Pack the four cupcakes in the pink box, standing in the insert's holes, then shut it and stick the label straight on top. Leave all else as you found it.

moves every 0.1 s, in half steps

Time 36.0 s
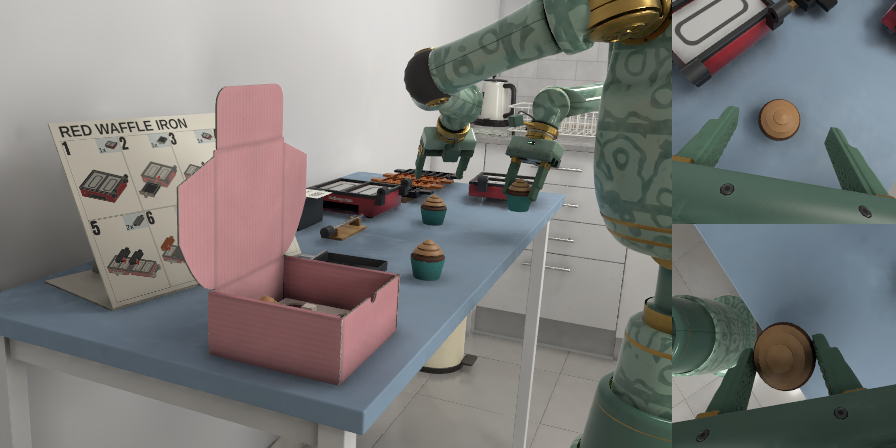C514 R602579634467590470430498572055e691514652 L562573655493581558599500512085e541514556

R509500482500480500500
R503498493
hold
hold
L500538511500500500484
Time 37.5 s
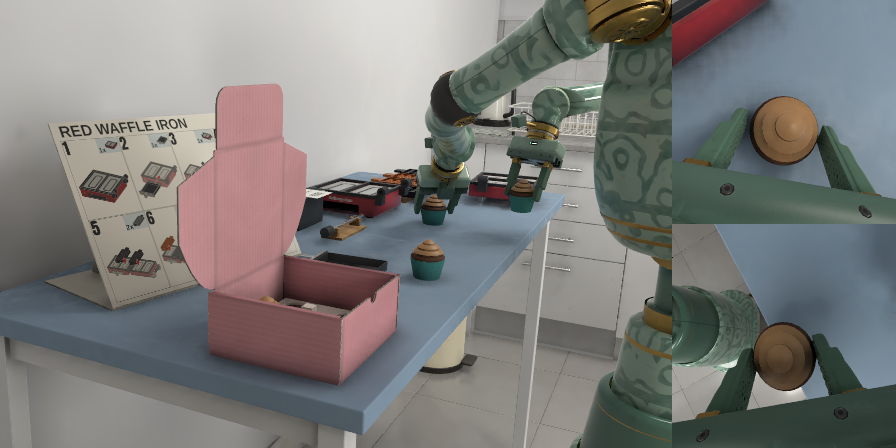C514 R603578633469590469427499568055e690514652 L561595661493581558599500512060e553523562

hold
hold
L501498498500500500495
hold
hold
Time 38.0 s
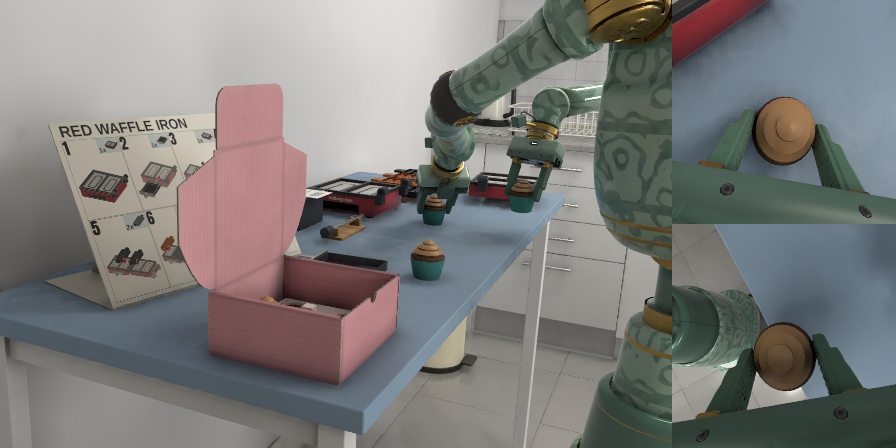C514 R603579633469590469427499568055e690514652 L561595661493581558599500512056e553523562

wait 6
L500500500
hold
hold
R500466494499494502500 L500458494
R498432489499486504500 L503416482
R484422479499486502500 L503408458499500502500
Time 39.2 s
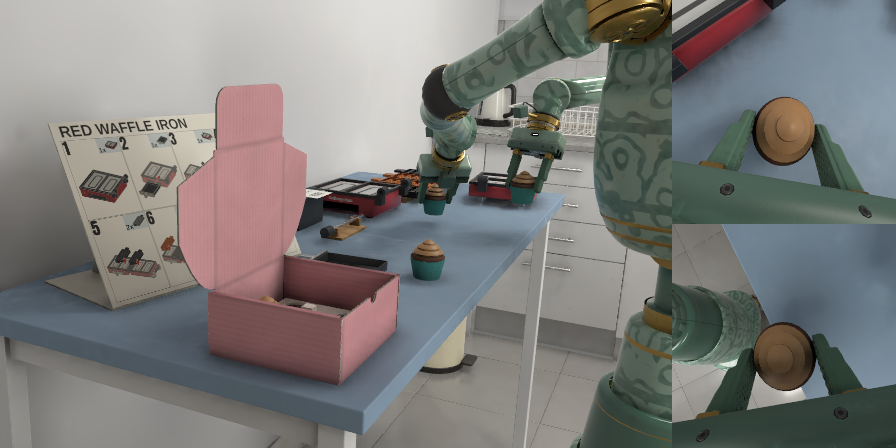C514 R603571632469589467423498564055e691510653 L561586659493581558599500512055e548520560

R474434473499488502500 L507420438497502501500
R479460481499492502500 L508428428497502501500
L510434423497500501500
L516440420
L522446421496498500500
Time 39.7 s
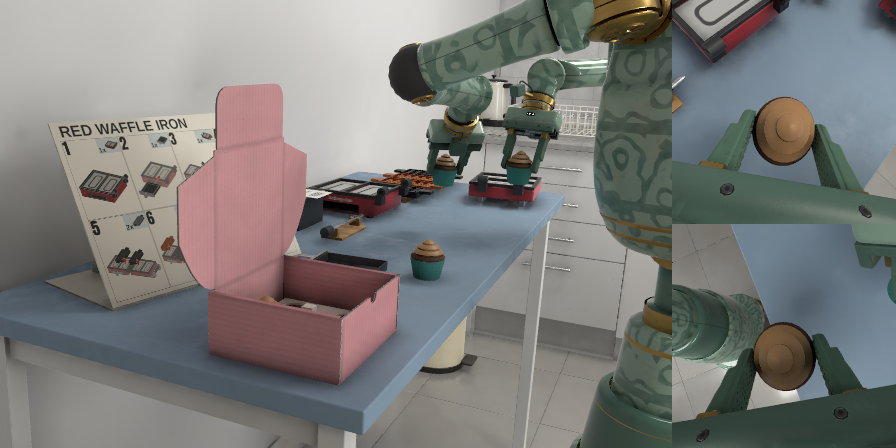C514 R599562628471589465420497560055e686506654 L563567639492582557599502511055e533512545

R501498498 L540462430492492503500
L554478443492486503500
L540490468497490503500
L515496489497496501500
hold
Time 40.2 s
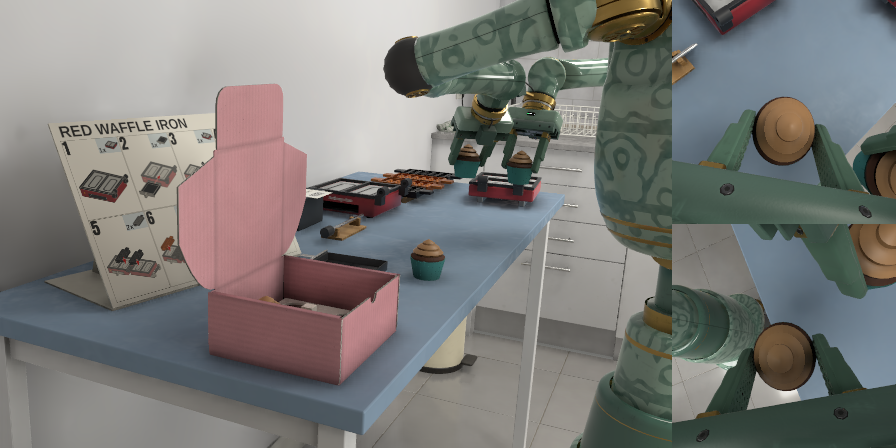C514 R599562628471589464420497560055e686506654 L572561627486583553598505518055e531510544

hold
hold
hold
hold
L500500500 B500501501
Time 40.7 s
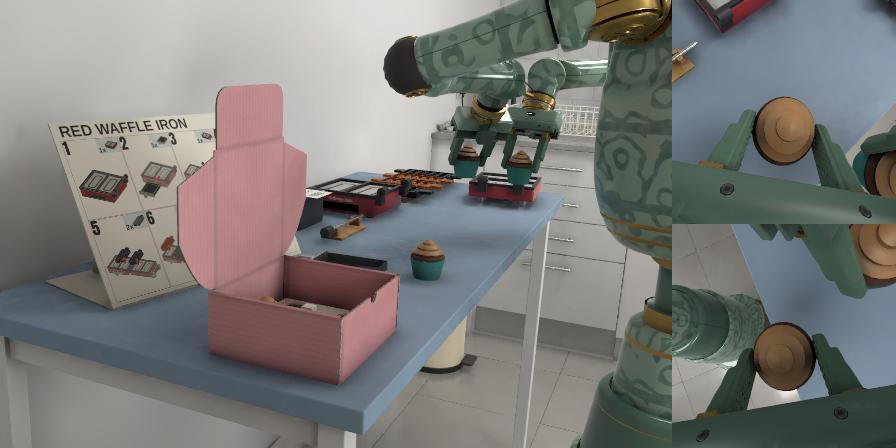C514 R599562628471589465420497560055e686506654 L572561627486584553598505518055e531510544

B499503502
B498505503
B498506504
B498507505
B498508506
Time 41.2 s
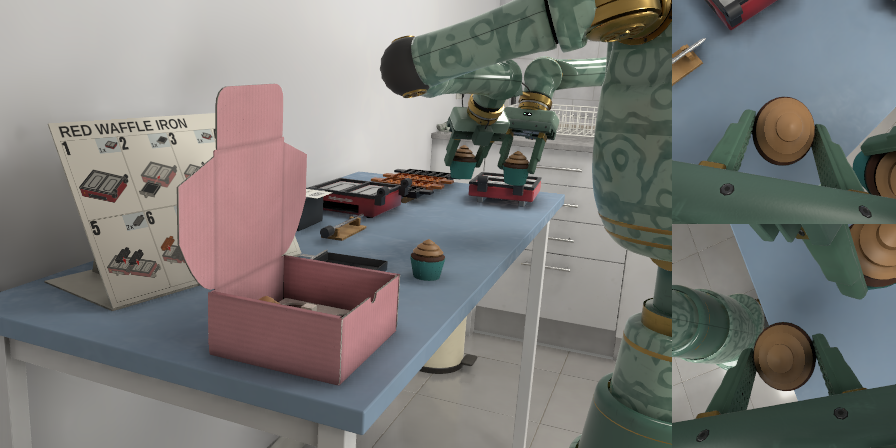C514 R596562625471589464419497559055e683506652 L569561624485584553598505519055e529510540

B498509506
B497510506
B497510507
B498509507
B497509506
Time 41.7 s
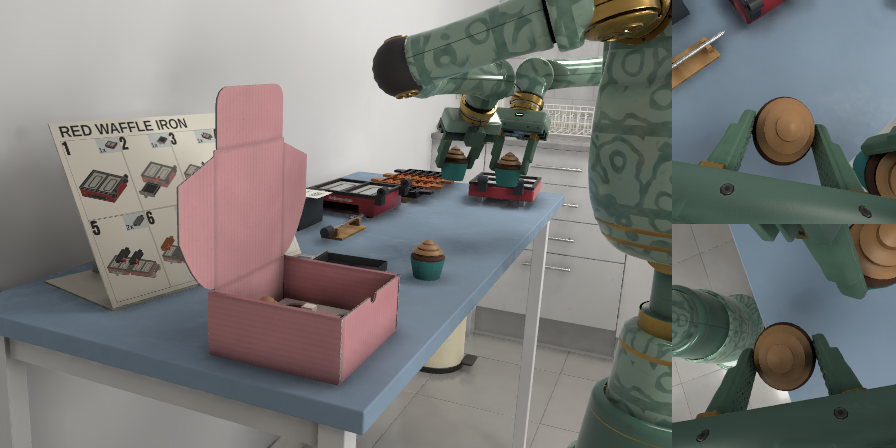C514 R591562619472589463418497557055e677506649 L563561618484584552597505522055e526510533

B497509506
B498508506
B498507505
B498506504
B499505503
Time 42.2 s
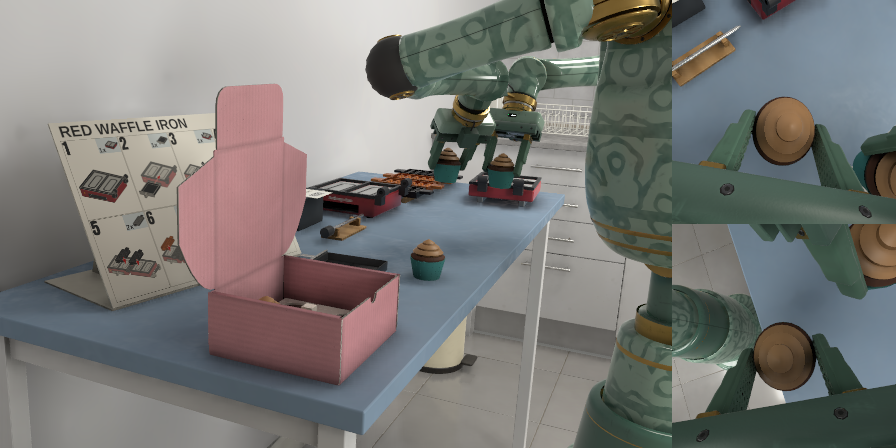C514 R586562615473589463417497555055e672506646 L559562613483584552597505524055e523510527

B499504502
hold
B500501501
B500501502
B499503502
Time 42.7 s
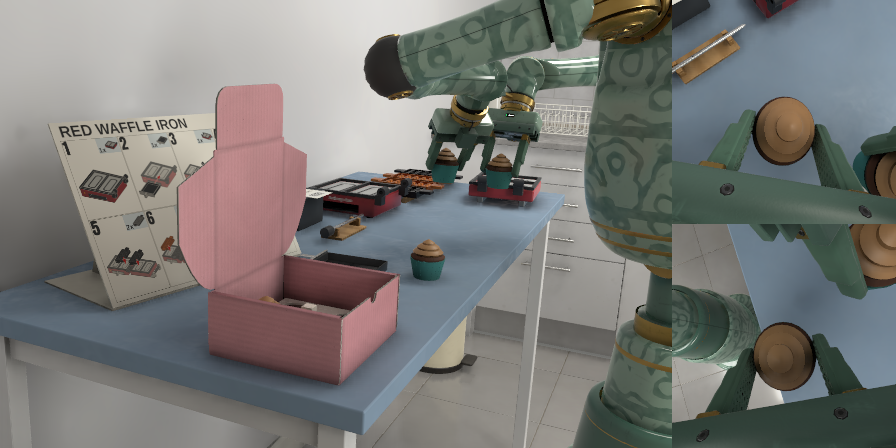C514 R585562614473589463416497554055e670506645 L558561611483584552597505524055e523510525

B499505503
B498506504
B498507505
B498508506
B497509506
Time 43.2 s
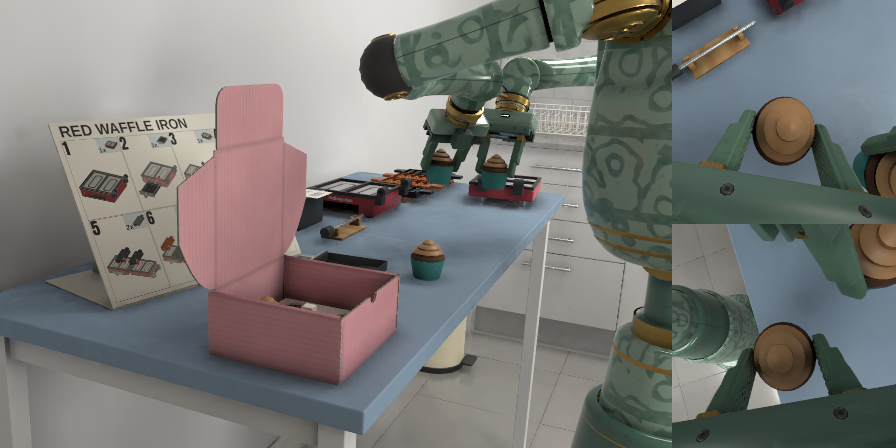C514 R581562610474589462415497553055e666506643 L554561607482584551596505526055e520510521

B497510506
B498510507
B498509507
B497509506
B497509506
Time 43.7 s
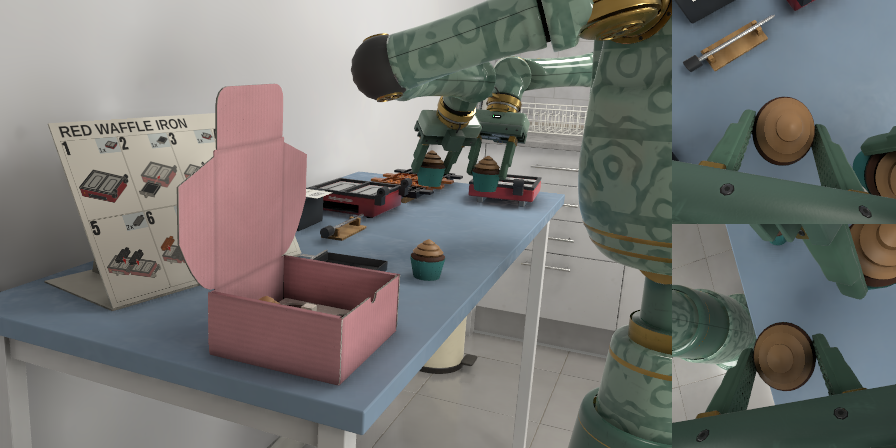C514 R576562604475589462414498551055e660506639 L549562600481584551596505528055e518510513

R501498498 B498508506
B498507505
B498506504
B499505503
hold
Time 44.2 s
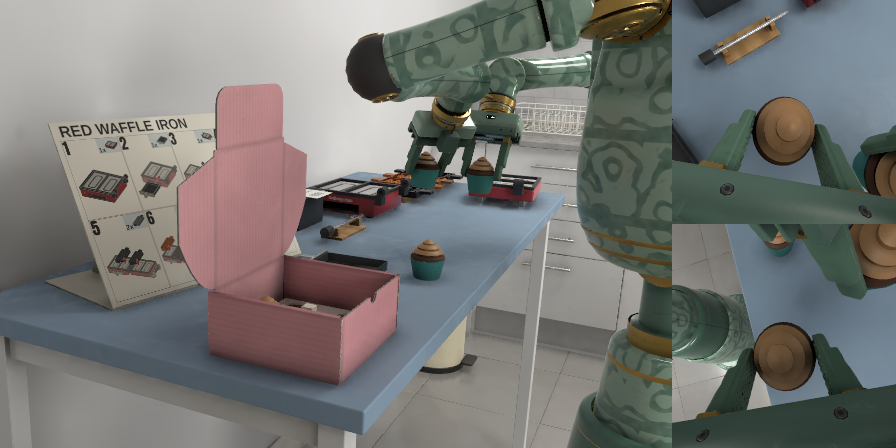C514 R573562599475589461413497549055e656506636 L546561595480584551595505530055e516510508

B499501501
hold
B500502501
L501498498 B499504502
B499505503
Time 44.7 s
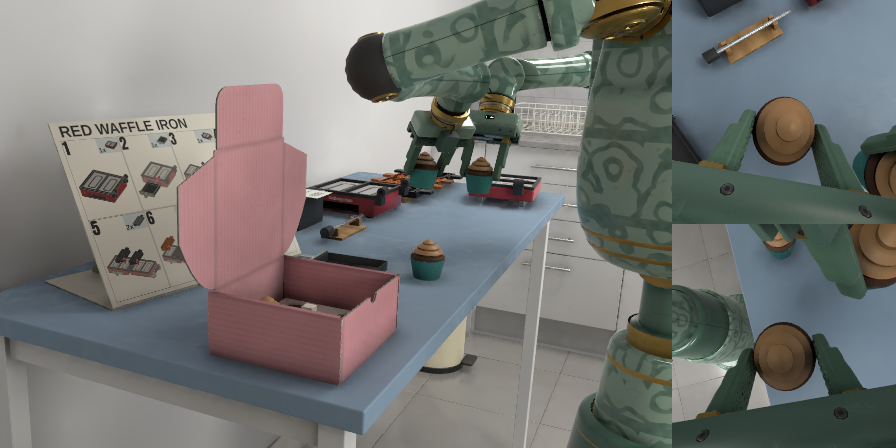C514 R572562598475589461413497549055e655506635 L545561594480584551595505530055e515510506

B498506505
B498507505
B498508505
B497509506
B497510507
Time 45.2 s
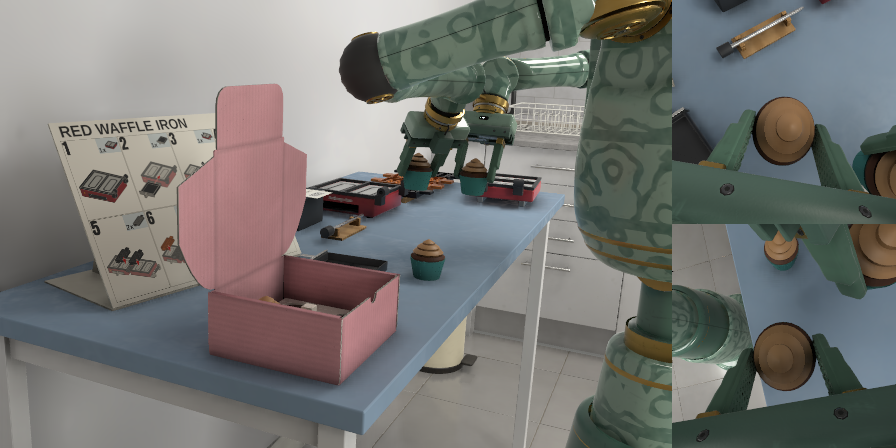C514 R568562593476589461412497547055e650506632 L541561589479584550595505532055e513510500

B498510507
B497509507
B497509507
B498509506
B498508505
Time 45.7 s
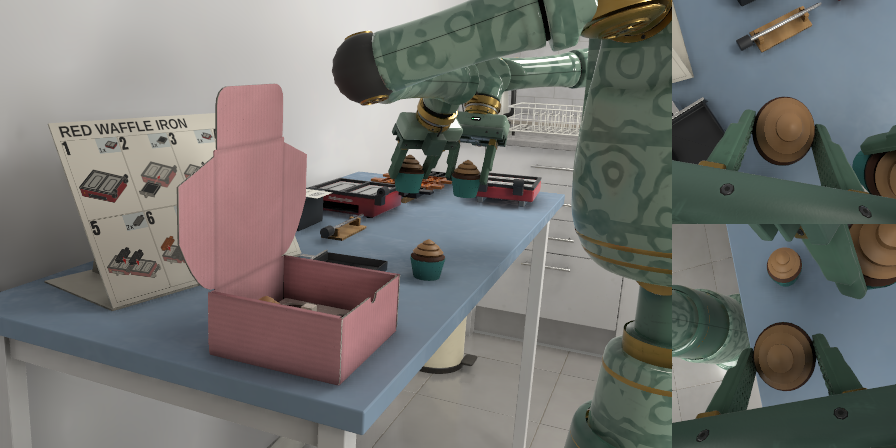C514 R563562587477589460411497545055e644506628 L536561581477584550594505535055e511510493

B498507505
B498506504
B499504502
B499503502
hold
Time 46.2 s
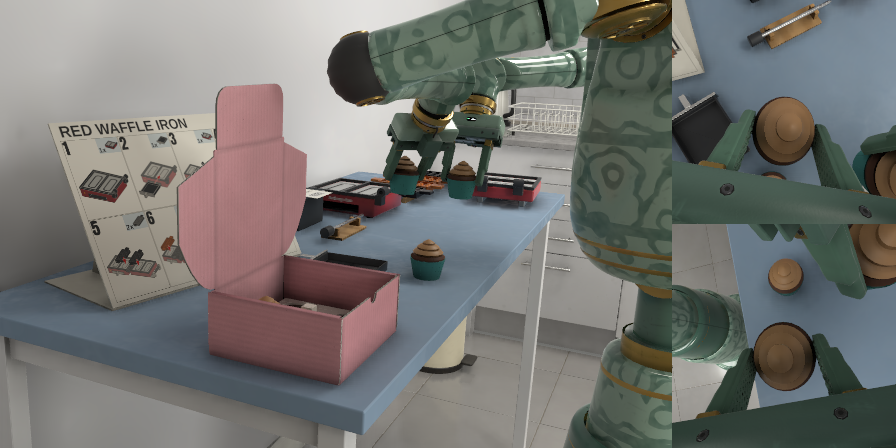C514 R560562583478589460410497544055e641506625 L534561578477584549593505536055e509510488

hold
B500502501
B499504502
B499505503
B498506505
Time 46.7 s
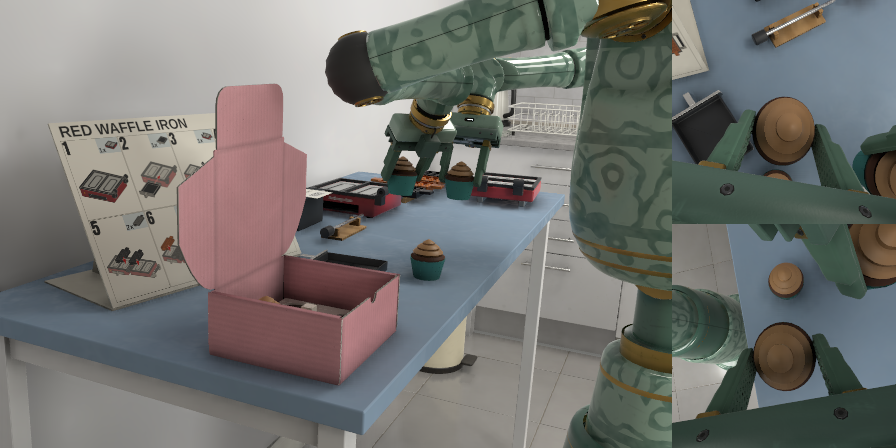C514 R559562582478589460410497543055e640506624 L532561576476584549593505537055e509510486

B498507506
B498508506
B497509506
B497510506
B497510506
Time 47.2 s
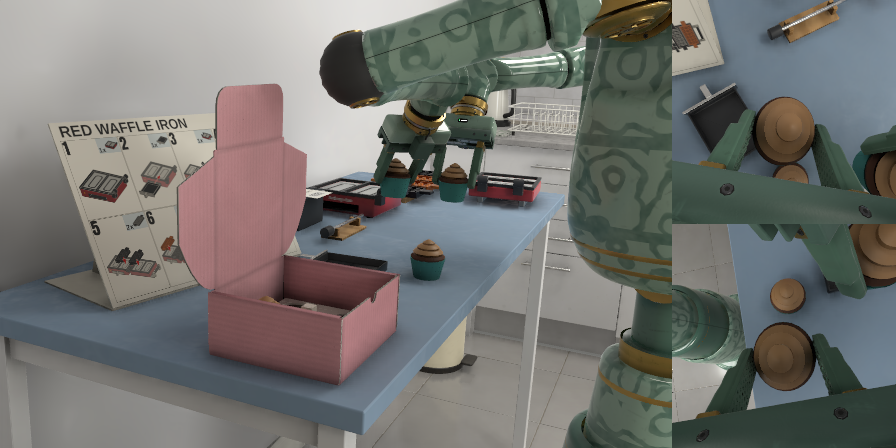C514 R555562576479589459409497541055e635506620 L529561569475584549592505539055e507510479

B497510507
B498509507
B498508506
B498508505
B498507505
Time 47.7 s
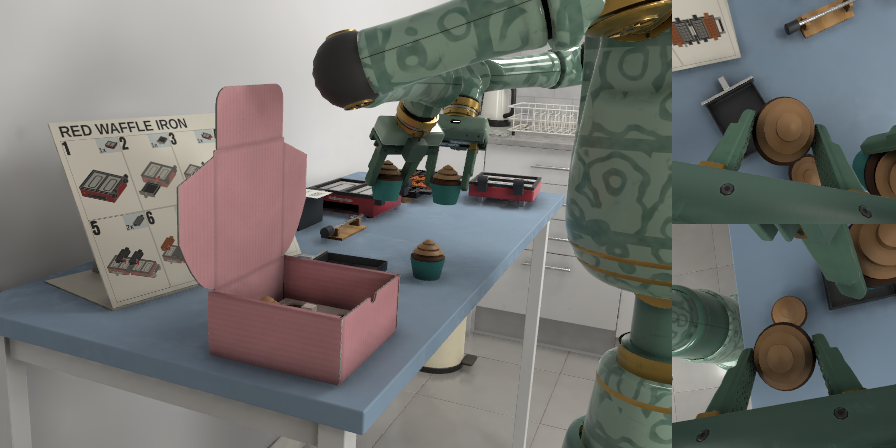C514 R551562570480589459408497539055e630506615 L525561562474584548591505541055e505510472

B498506504
B499504503
B499502502
hold
B500501500
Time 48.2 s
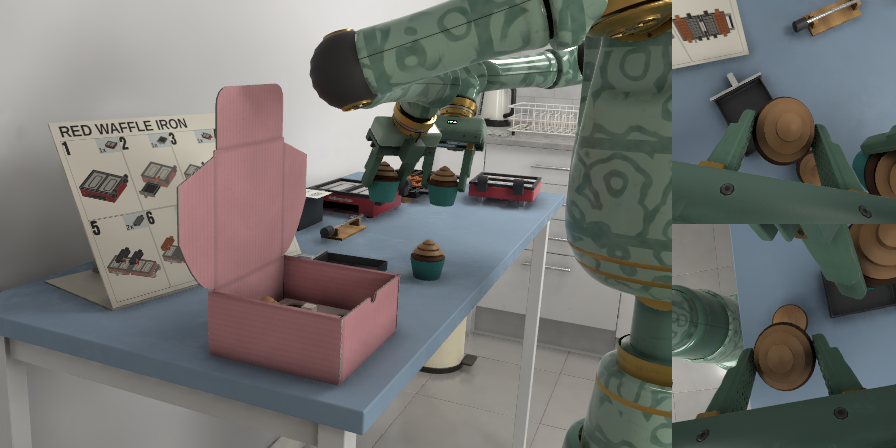C514 R550562567480589458408497538055e628506614 L523561559474584548591505542055e505510469

B500503501
B499504503
B498505504
B498506504
B498507505
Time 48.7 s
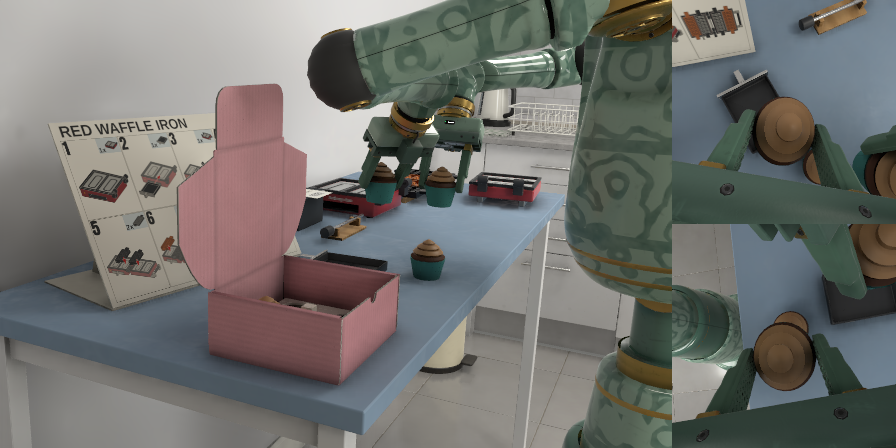C514 R548562564481589458407497537055e626506611 L522561556473584547590505543055e504510465

B498509506
B498510506
B497510506
B497509507
B497509507
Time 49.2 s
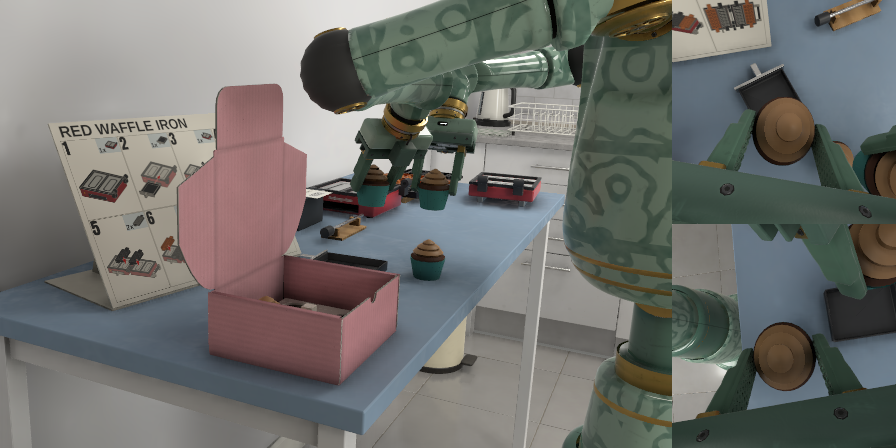C514 R544562557482589458406497535055e620506607 L518561549472584547589505545055e502510458

B497509506
B498509506
B498508506
B498507505
B499505503
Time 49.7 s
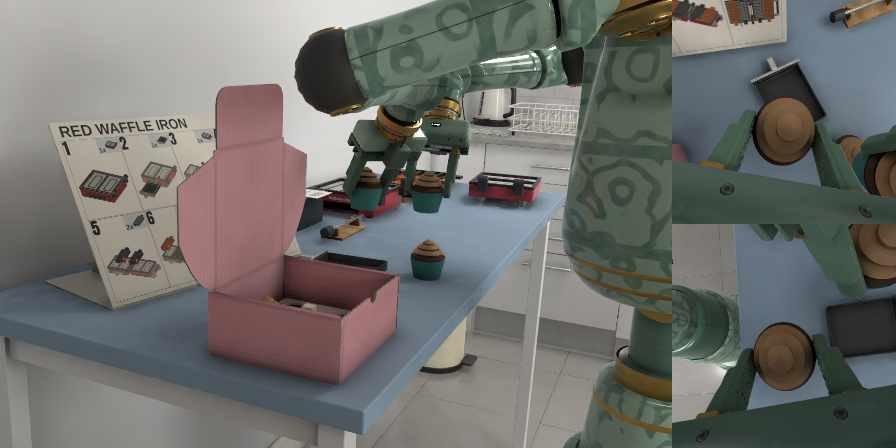C514 R540562551483589457406497533055e616506602 L514561542471584546588505547055e501510451

B499504502
hold
hold
B500501501
B499503502
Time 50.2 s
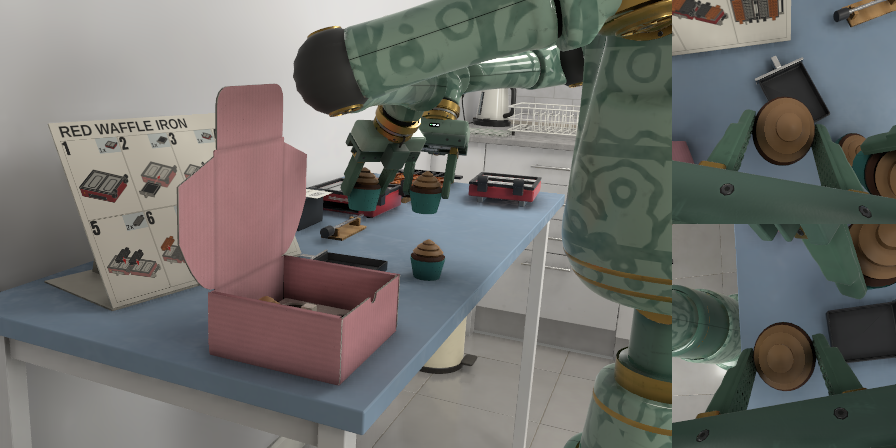C514 R540562550483589457405497532055e615506601 L514561541471584546588505547055e501510449

B499504503
B499505504
B498507505
B497508505
B497508506
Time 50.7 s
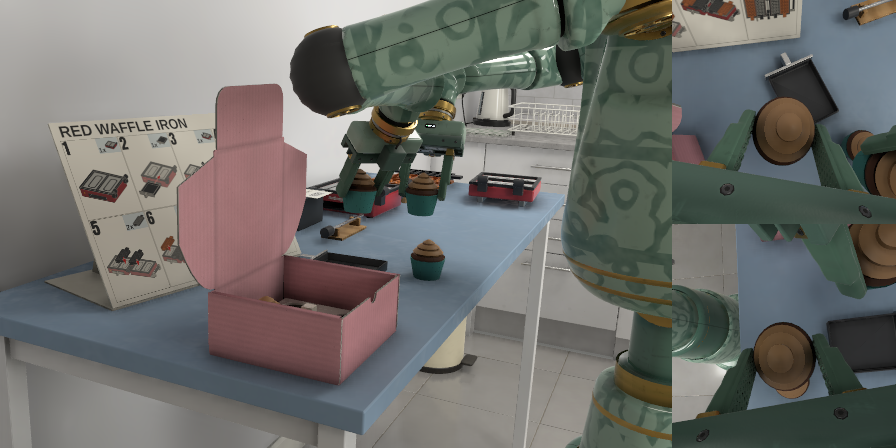C514 R537562546484589457405497531055e612506598 L512561536470584546587505549055e500510444

B498509506
B498510507
B497510507
B497510506
B497509506
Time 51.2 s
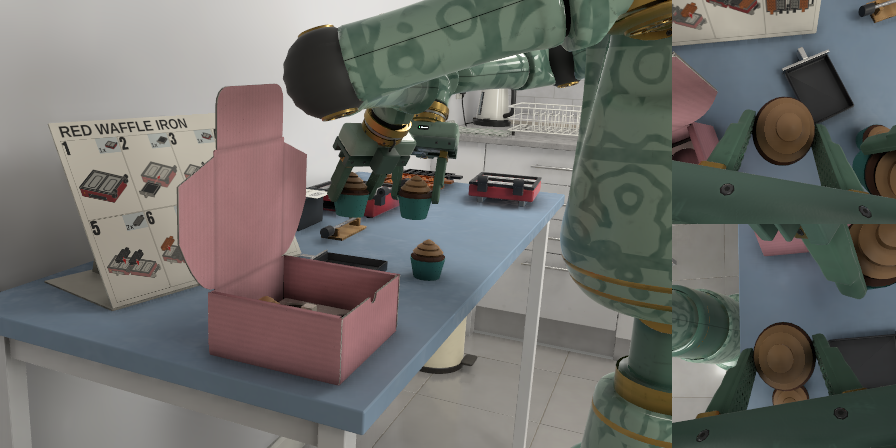C514 R534562538485589457404497529055e607506593 L508561528469584545586505551055e499510436

B498508506
B498507505
B498507504
B499505504
B499503503
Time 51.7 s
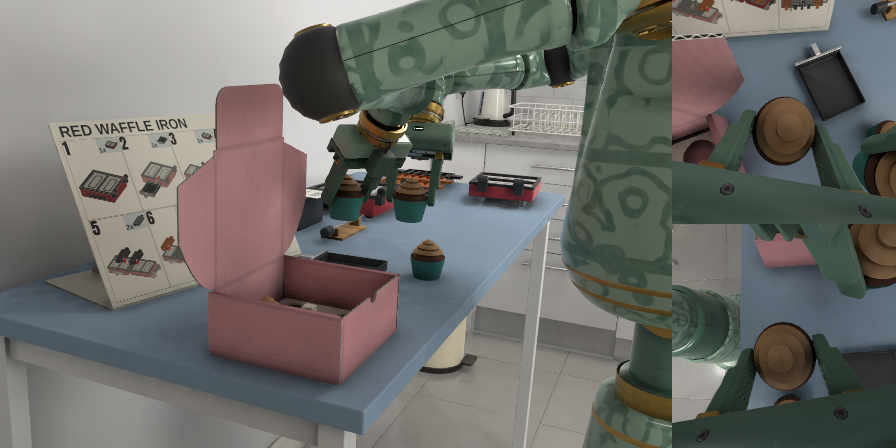C514 R531562533486589456404497527055e603506589 L506561522468584544585505552055e498510430

B499502501
hold
B500501501
B499503502
B499505503
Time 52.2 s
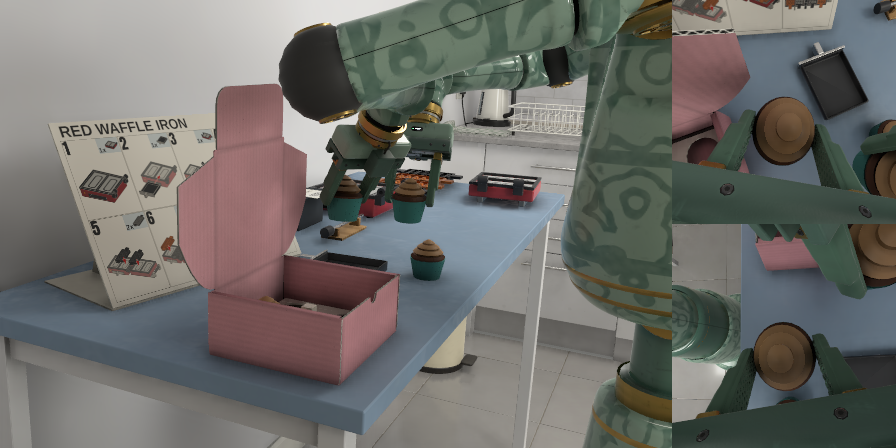C514 R531562532486589456404497526055e602506588 L505561521468584544585505553055e498510429

B499506504
B498507505
B497508506
B497508506
B498509506
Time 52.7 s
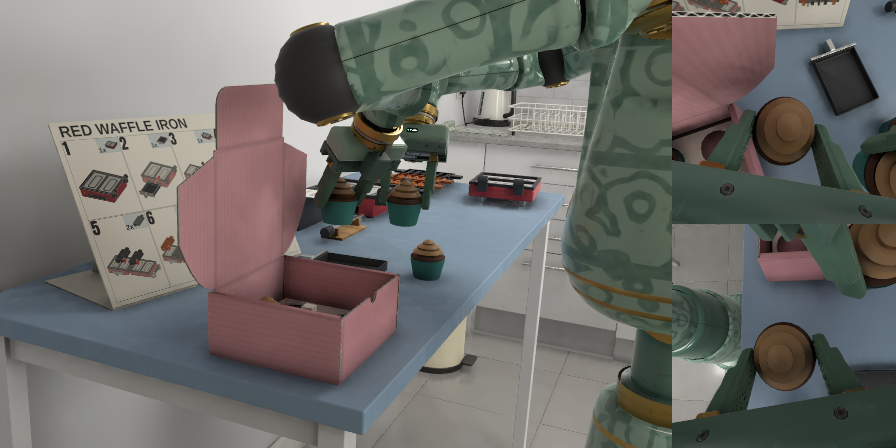C514 R528562526487589456403497524055e599506584 L503561515467584543584505554055e498510423

B498510507
B497510507
B497509506
B497509506
B498508506
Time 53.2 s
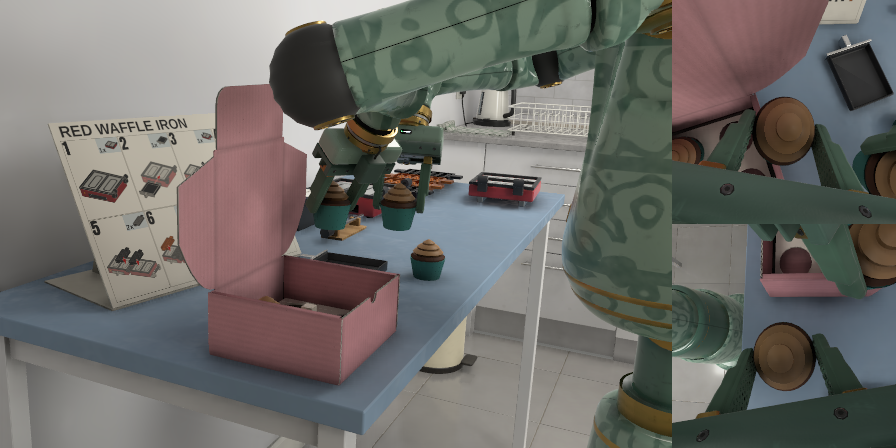C514 R525562519488589456402497522055e594506578 L500561507466584543582505557055e497510415

B498507505
B498506504
B499505503
B499503502
hold
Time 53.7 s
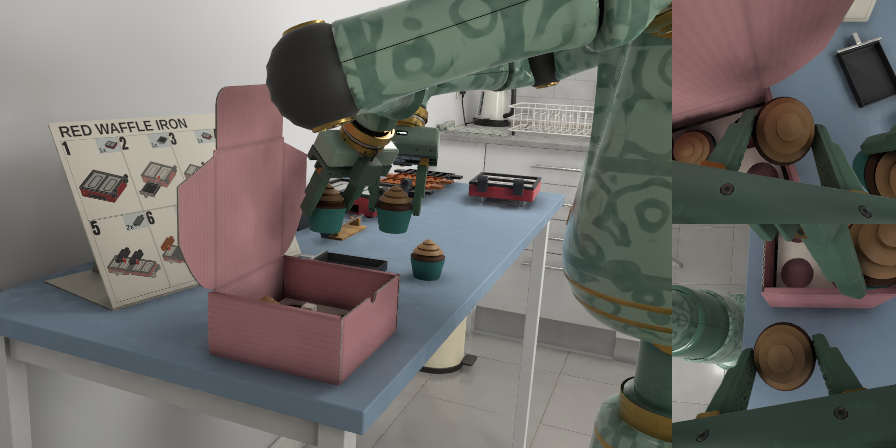C514 R523562515488589456402497521055e592506575 L499561502465584542582505558055e497510410

B500501501
B500502501
B499504502
B499505504
B498506504
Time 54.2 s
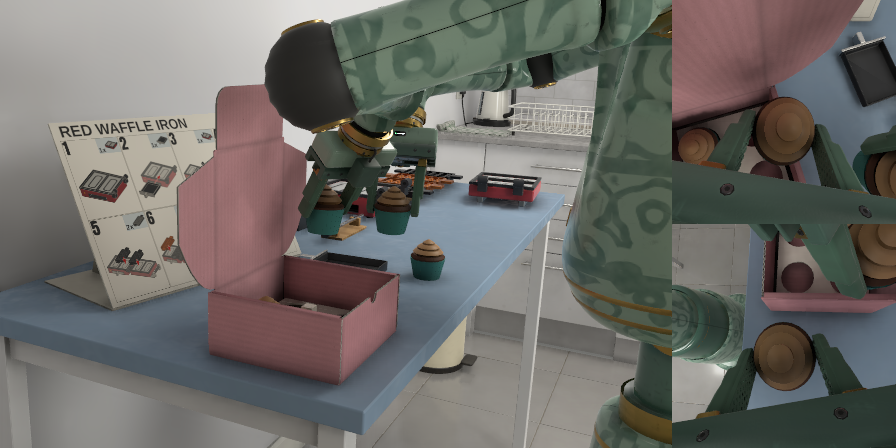C514 R522562512489589455402497520055e590506573 L498561500465584542581505558055e497510408

B498507505
B498508506
B497509506
B497510506
B497510507
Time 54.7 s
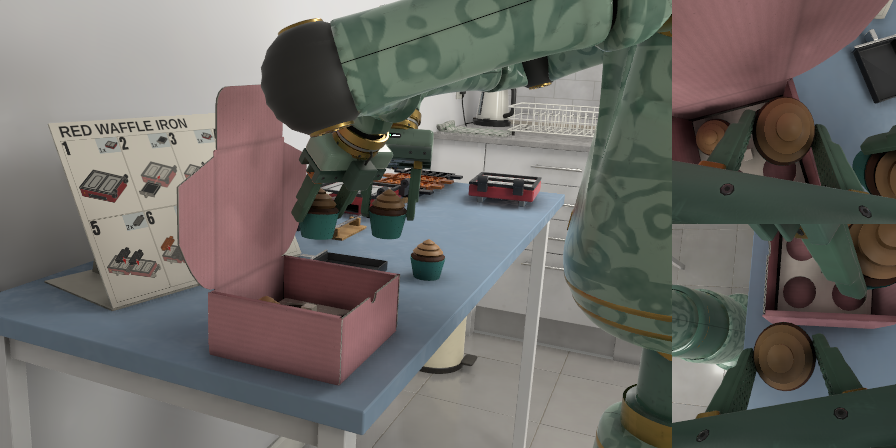C514 R520562506490589455402497518055e587506568 L496561493464584541580505560055e497510401

B497509507
B498509506
B498509506
B498508506
B498507505
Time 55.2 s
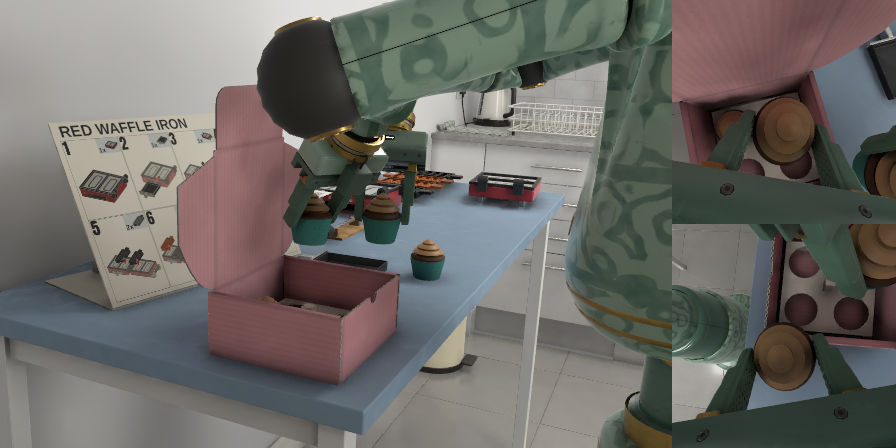C514 R517562499491589455401497515055e583506563 L494561485463584540578505562055e497510393

B498506503
B499504502
hold
B500501501
B499504503
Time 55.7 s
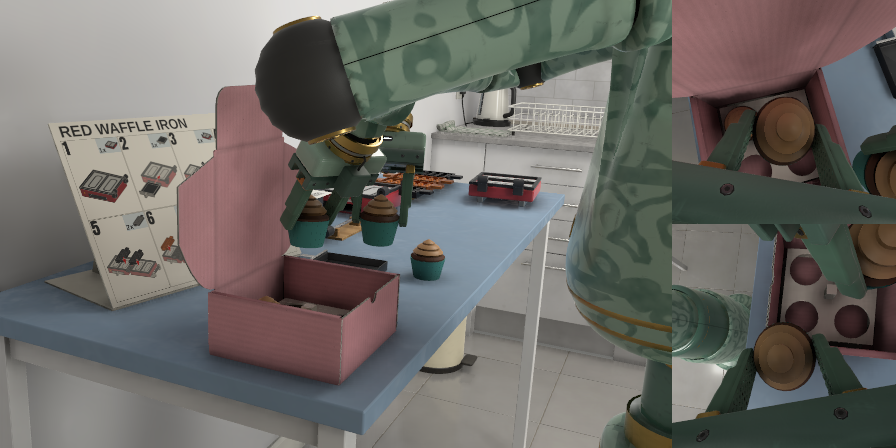C514 R517562496491589455401497514055e581506561 L493561483463584540578505563055e497510390

B497508505
B497510507
B497511508
B497510507
B498506504
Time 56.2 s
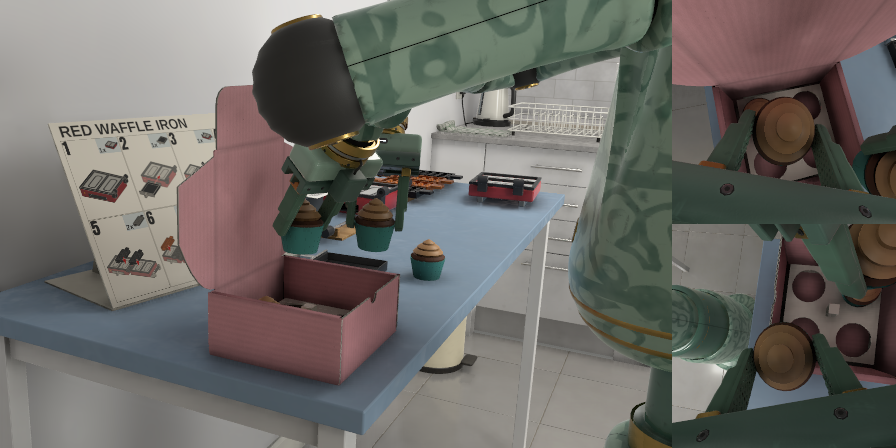C514 R514562489492589455401497512055e577506555 L491561474462584539576505564055e497510382

hold
hold
hold
hold
hold
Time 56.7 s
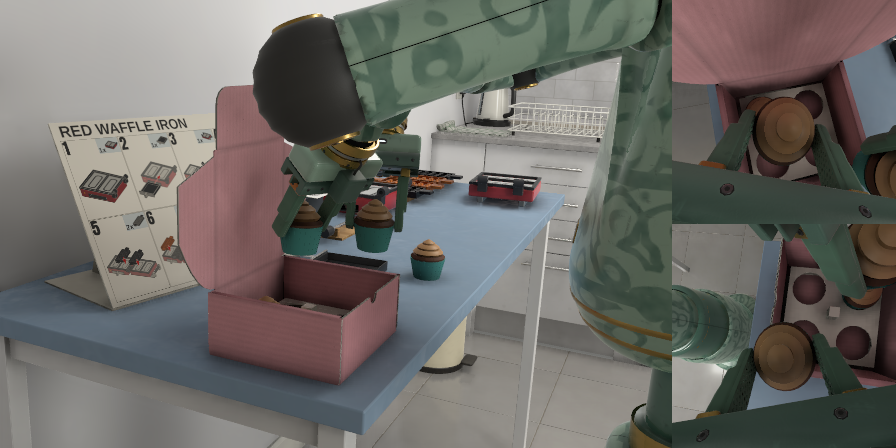C514 R514562488492589455401497512055e577506554 L491561474462584539576505565055e497510381

hold
hold
L495506464500506500500
L487514427500510500500
L484518413501510498500
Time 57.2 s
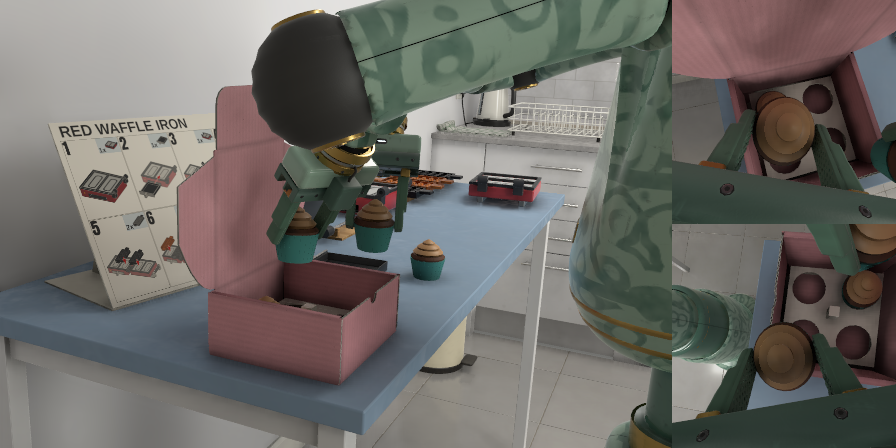C514 R514562488492589455401497512055e577506554 L489563466463584540578505562055e498510373

R498500493500498500500 L480518417501510498500
R482504468500488500500 L474522422501510498500
R465506440499476497500 L469526424501508498500
R459506422499470497500 L463526424501506498500
R460508420500470500500 L461526429500504500500
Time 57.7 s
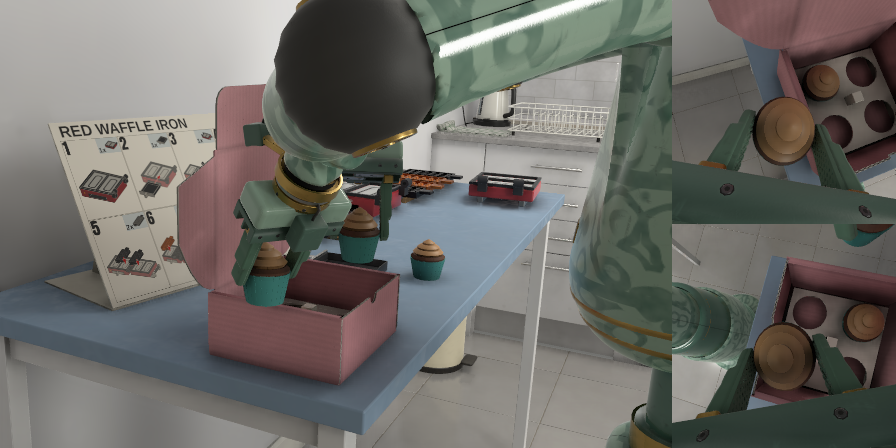C514 R508564477501588453400499497055e566507544 L481570445468584544583503555055e504506351

R457508428500472500500 L475514458500502500500
R456508440499476497500 L494502489
R471504465498486499500
R489500489
hold
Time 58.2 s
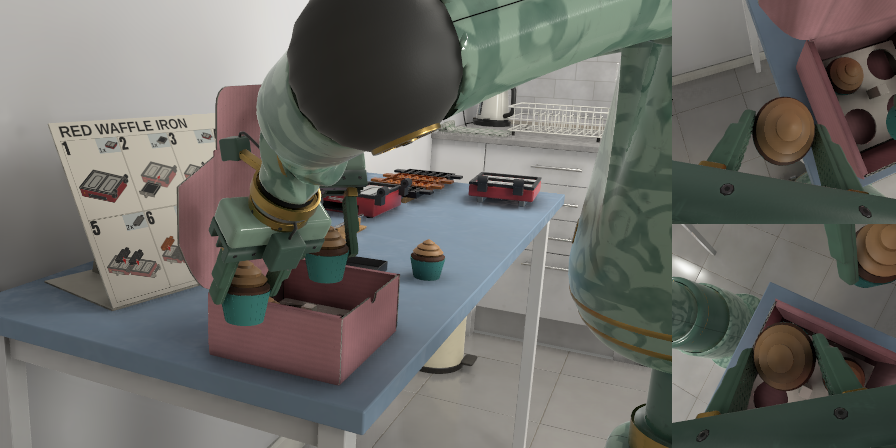C514 R499566464510588454402501479055e554506526 L478572440469584544584502555055e506505347

hold
hold
R500540500
R499578502
R499586502
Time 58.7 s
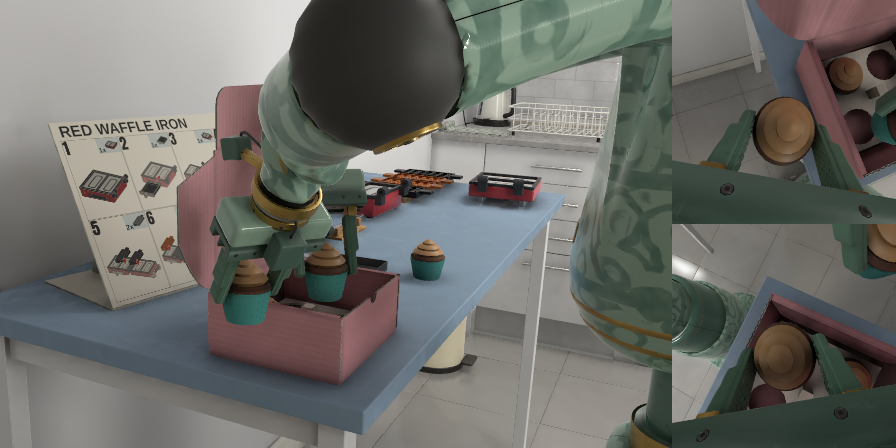C514 R498574465510588454402500479055e555510524 L478572440469584544584502555055e506505347

R501578503
R503568499
R503554499
R500538500
R500528500
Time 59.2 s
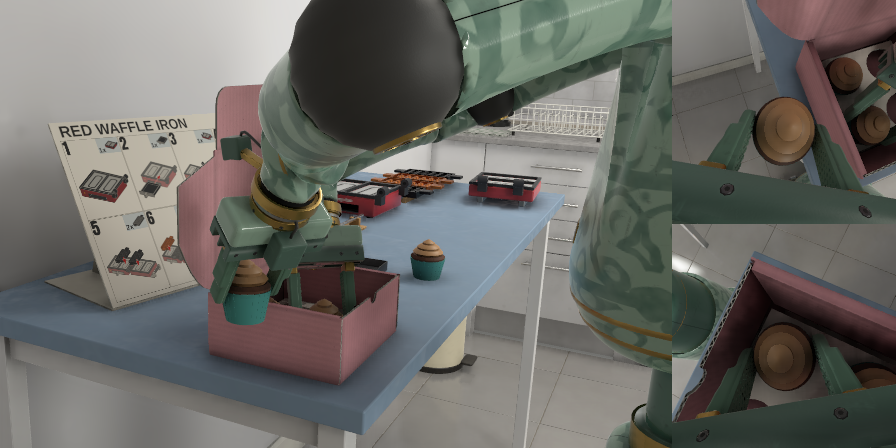C514 R498591465510588454402500479055e556518516 L478572440469584544584502555055e506505347

hold
R502504501502502501514
hold
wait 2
R500498500
hold
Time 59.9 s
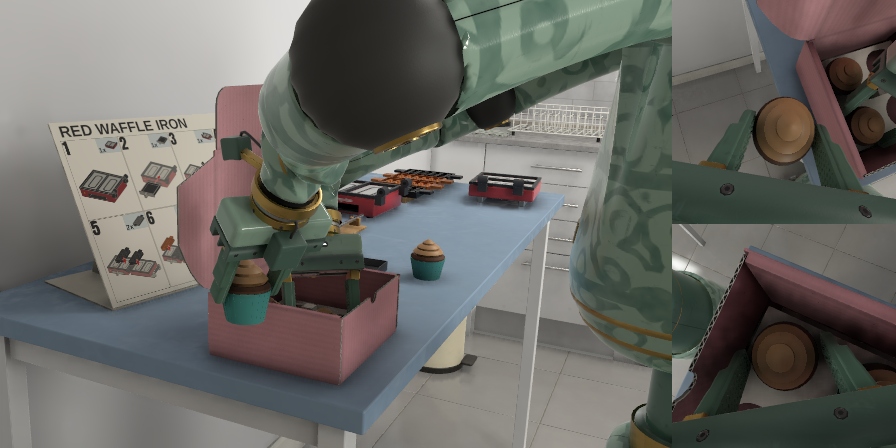C514 R498593465509589454402500480069e556519516 L478572440469584544584502555055e506505347

hold
hold
R500454500
R499408502500500500516
R502396507502504501500
R504408512505510498500 L500498504500504500500
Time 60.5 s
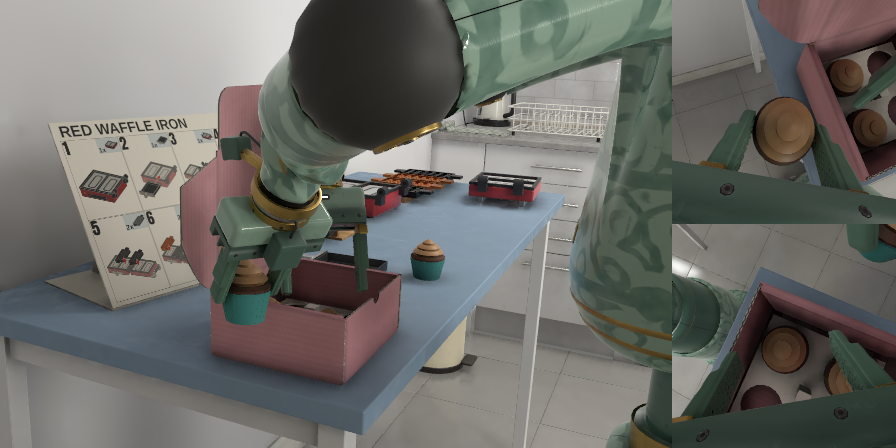C514 R498575466508589455401500483085e555512524 L478572440469584544584502554055e506505347

R508438529510520495500 L492492527500516500500
R514470548513528494500e519482550 L484484552500530500500
R517490567515532495500 L482474568503536499500
R522500577515532495500 L487464574503536499500
R526506583515532493500 L500446573504528500500
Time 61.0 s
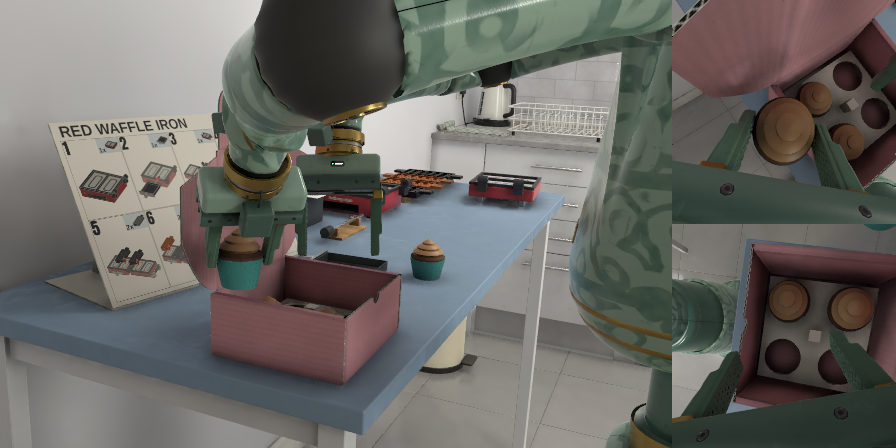C514 R503570482501594466401505511085e561505538 L474565456483584552596501529055e500503357

R527508585515534493500 L514434576504520500500
R530508589514534492500 L529436580504506500500
R535510593514534492500 L541450582506492502500
R537508593513532494500 L540484586506486502500
R539506594513532494500 L535520586504486501500
